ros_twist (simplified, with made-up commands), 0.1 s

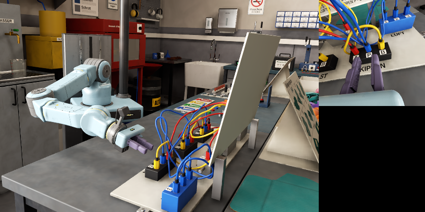R 793 -42 69, 81 53 -26, 54 -84 0, 22. Camera 1506 -349 393, -87 43 -24, 43 90 4

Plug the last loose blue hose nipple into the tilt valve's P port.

twist: {linear: {x: -0.124, y: -0.121, z: 0.102}, angular: {x: -0.34, y: 0.49, z: 0.03}}
gripper: {position: 0.060}
